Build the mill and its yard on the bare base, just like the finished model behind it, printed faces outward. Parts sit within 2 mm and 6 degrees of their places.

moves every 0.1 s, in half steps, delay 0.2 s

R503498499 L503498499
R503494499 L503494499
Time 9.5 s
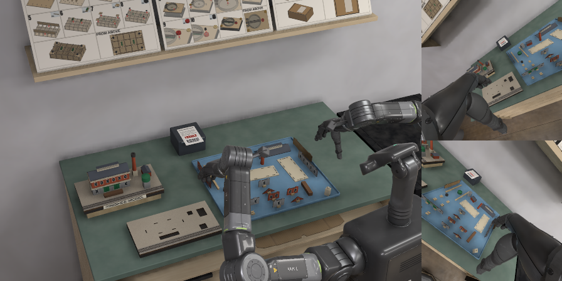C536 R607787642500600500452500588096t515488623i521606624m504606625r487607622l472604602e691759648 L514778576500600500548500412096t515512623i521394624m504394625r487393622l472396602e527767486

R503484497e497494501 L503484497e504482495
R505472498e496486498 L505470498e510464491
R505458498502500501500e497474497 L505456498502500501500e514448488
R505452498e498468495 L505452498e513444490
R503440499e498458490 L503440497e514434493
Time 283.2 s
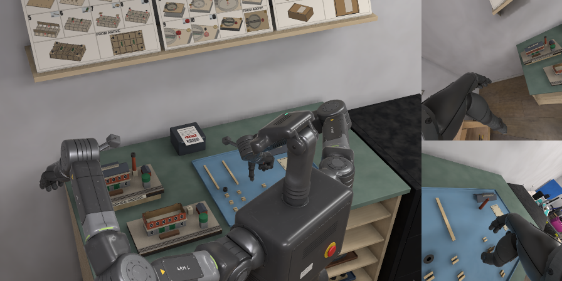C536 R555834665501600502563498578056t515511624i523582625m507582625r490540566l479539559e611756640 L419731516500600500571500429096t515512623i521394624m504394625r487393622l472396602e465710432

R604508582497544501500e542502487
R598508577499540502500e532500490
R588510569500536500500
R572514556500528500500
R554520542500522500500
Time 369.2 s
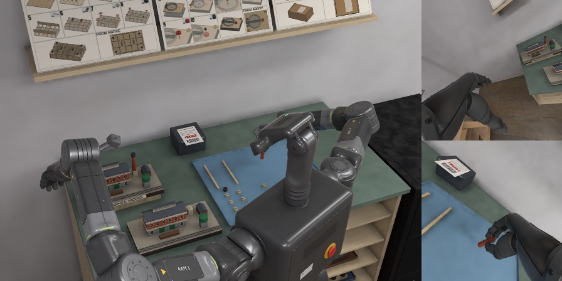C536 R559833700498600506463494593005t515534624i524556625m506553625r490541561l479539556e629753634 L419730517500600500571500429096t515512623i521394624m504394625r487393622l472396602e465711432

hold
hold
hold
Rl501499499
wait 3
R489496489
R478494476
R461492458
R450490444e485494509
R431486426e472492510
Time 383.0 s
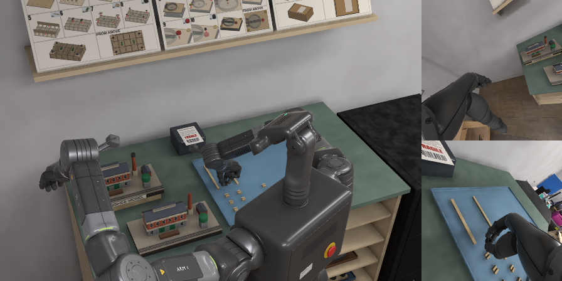C536 R520843659500600500562500579009t515534624i524557625m506559626r490540561l478540555e577764639 L419731516500600500571500429096t515512623i521394624m504394625r487393622l472396602e465710432

hold
hold
Rm500497499
Rl501499500
Rm500498499
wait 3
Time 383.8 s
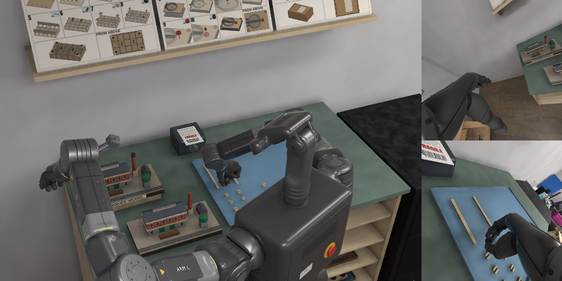C536 R520843659500600500562500579010t515534624i524557625m506560626r490541560l479538555e577764639 L419731516500600500571500429096t515512623i521394624m504394625r487393622l472396602e465710432

R494490493
R485480483
R472468469
R463458459e464480494
R452446448
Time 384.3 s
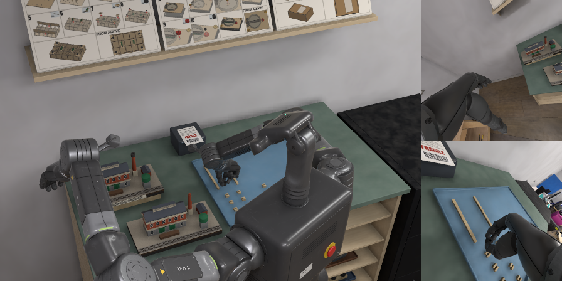C536 R518841657500600500561500579010t515534624i524557625m506560626r490541560l480538555e575763639 L419731517500600500571500429096t515512623i521394624m504394625r487393622l472396602e465710432

R445438440
R436430430498500499500
R431426426e424450470
R431432426e415426460
R434442429e419424455
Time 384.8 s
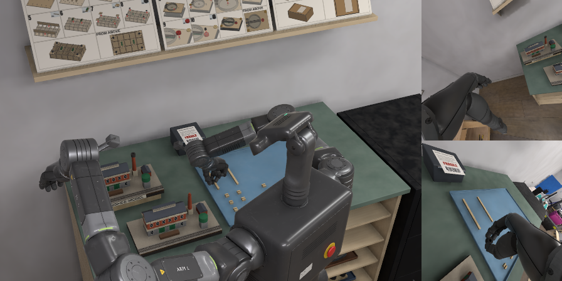C536 R504826642500600500562500579010t515534624i524557625m506560626r490541560l480538555e561755635 L419731516500600500571500429096t515512623i521394624m504394625r487393622l472396602e465710432

R443468435499500497500e429458453
R451478447
R470512464
R482518480
R495524491
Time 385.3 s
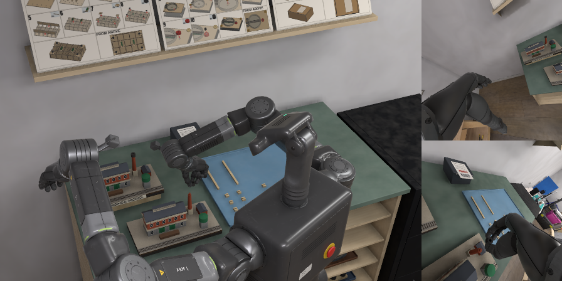C536 R489817626501600499562500579009t515534624i524557625m506560626r490541560l480538555e544746625 L419731516500600500571500429096t515512623i521394624m504394625r487393622l472396602e465710432

R501518498
R502508501
hold
hold
hold
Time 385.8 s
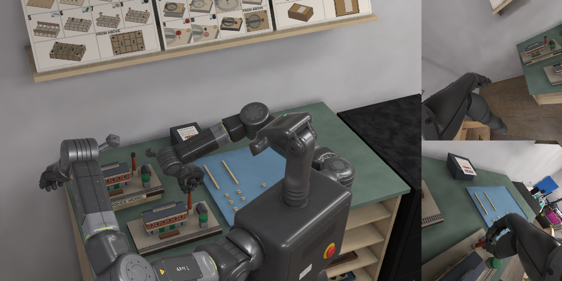C536 R487821624501600499562500579009t515534624i524557625m506560626r490541560l480538555e542749624 L419731517500600500571500429096t515512623i521394624m504394625r487393622l472396602e465710432

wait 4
R504500500
R506504502496500498500
R507506503
hold
R506502500
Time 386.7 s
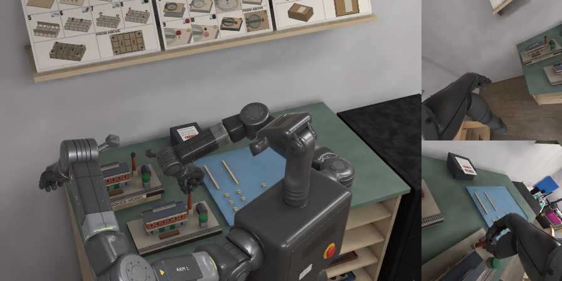C536 R487822624502600498561501579009t515534624i524557625m506560626r490541560l480538555e543749624 L419731516500600500571500429096t515512623i521394624m504394625r487393622l472396602e465710432

hold
R504502500
R502502501
R502504501
R503506499
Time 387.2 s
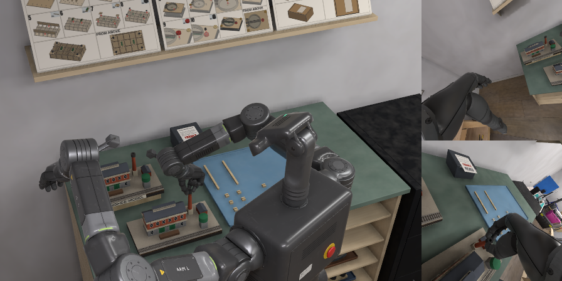C536 R488823624502600498561501579009t515534624i524557625m506560626r490541560l480538555e543750624 L419731516500600500571500429096t515512623i521394624m504394625r487393622l472396602e465710432

R503506499
R502506501
hold
hold
hold
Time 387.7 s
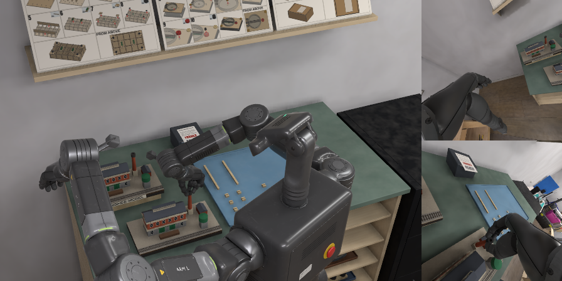C536 R488825624502600498561501579009t515534624i524557625m506560626r490541560l480538555e543751624 L419731516500600500571500429096t515512623i521394624m504394625r487393622l472396602e465710432

hold
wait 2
Rt500502500i500499500m500499500
Rt500499500i500499500m500499500
Ri500501500m500501500
Rt500499500i500502500m500502500
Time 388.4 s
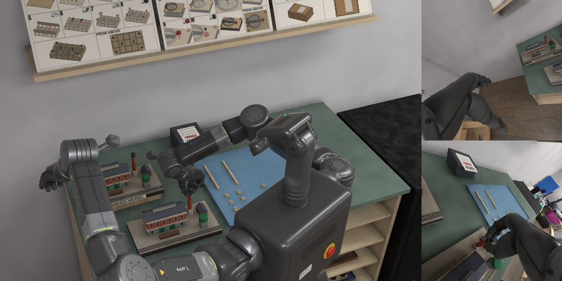C536 R488824624502600498561501579010t515534625i524557625m506560626r490541560l480538555e543751624 L419731516500600500571500429096t515512623i521394624m504394625r487393622l472396602e465710432

Rt500498500i500503500m500503500
Rt500497500i500504500m500503500
Rt500494500i500509500m500506500r500500502l500500501
Rl500500502
Ri499505500
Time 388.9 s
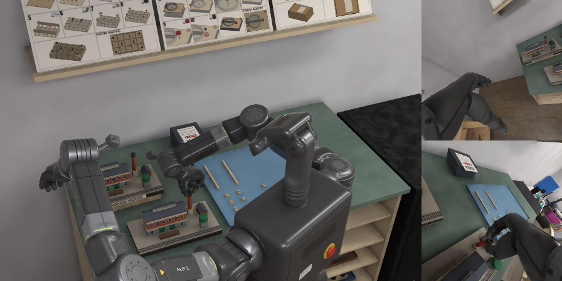C536 R488825624502600498561501579016t515530625i524560625m506563626r490541560l479538555e543751624 L419731516500600500571500429096t515512623i521394624m504394625r487393622l472396602e465710432

Rm500501499r500500502l500500502
hold
Rr500500502
R504492500r500500502l500500501
R504480500
R504462500l500501501
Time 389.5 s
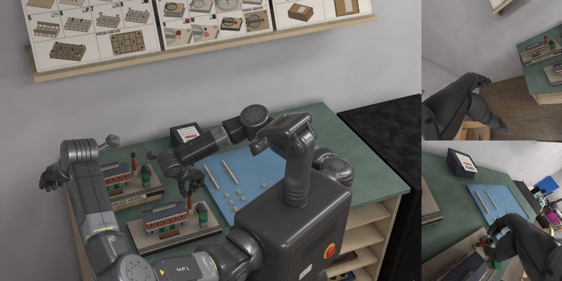C536 R488825624502600498561501579026t514526624i523567625m506568625r490541564l479538558e543751624 L419731516500600500571500429096t515512623i521394624m504394625r487393622l472396602e465710432

R508446497r500499501l500501501
R520436489e518458510
R537432479e526438511
R551436471e528418505
R560440466e530414500
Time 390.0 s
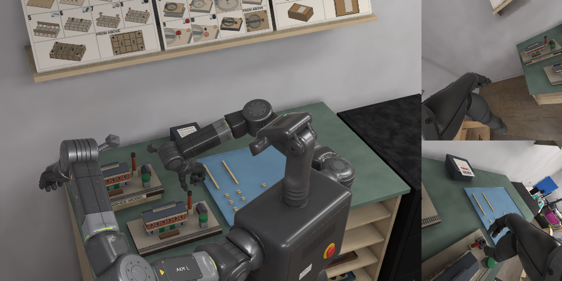C536 R490813623502600498561501579026t514526625i523567625m506568625r490540566l479539559e546741626 L419730516500600500571500429096t515512623i521394624m504394625r487393622l472396602e465710432

R560440464e531412493
R556450469498500499500e527418487
R548466474e521434485
R536482480e515462491
R522496488
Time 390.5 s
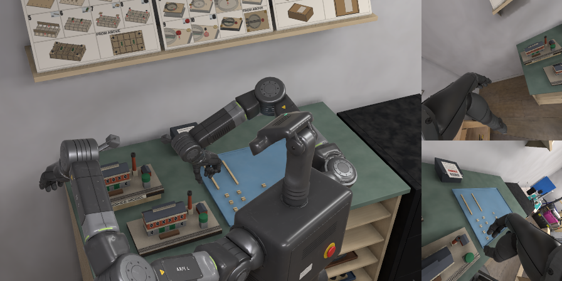C536 R503799615501600498561501579026t514526625i523567625m506568625r490540566l479539559e554721624 L419730516500600500571500429096t515512623i521394624m504394625r487393622l472396602e465710432

R510498496
hold
R502498501
hold
hold
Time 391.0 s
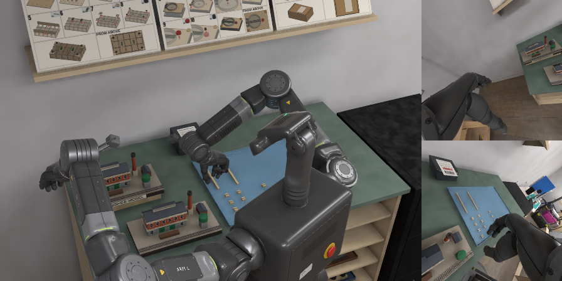C536 R507798613502600497561501579026t514526625i523567625m506568625r490540566l479539559e555719624 L419731516500600500571500429096t515512623i521394624m504394625r487393622l472396602e465710432

hold
hold
hold
hold
hold
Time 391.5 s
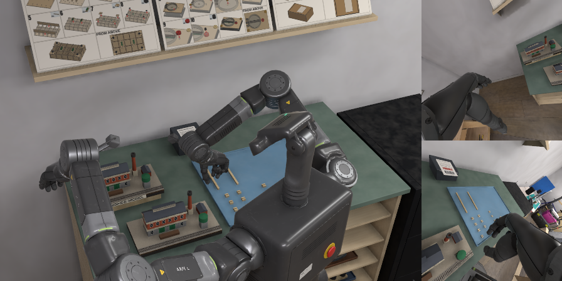C536 R507798613502600497561501579026t514526625i523567625m506568625r490540566l479539559e555719624 L419731516500600500571500429096t515512623i521394624m504394625r487393622l472396602e465710432

hold
hold
hold
hold
hold
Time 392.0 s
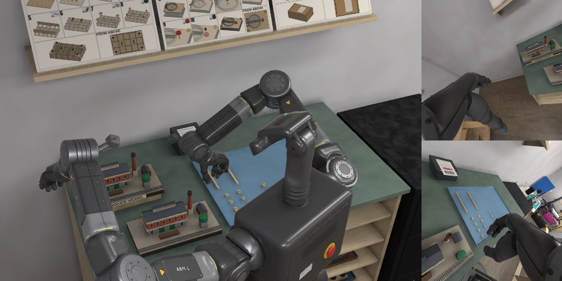C536 R507798613502600497561501579026t514526625i523567625m506568625r490540566l479539559e555719624 L419731516500600500571500429096t515512623i521394624m504394625r487393622l472396602e465710432

done
